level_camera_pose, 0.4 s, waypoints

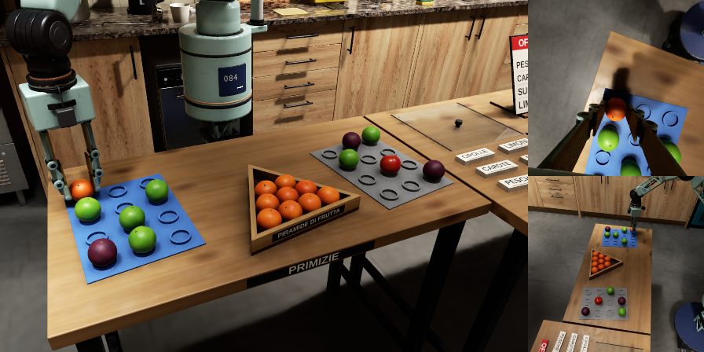R -418 537 809, 0 100 0, 81 0 58, 51. Base. Camera 591, 1 53 85, 100 -2 0
R395634452500600500581500558051 B500500500

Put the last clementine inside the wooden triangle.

R411622454500600500581500558049
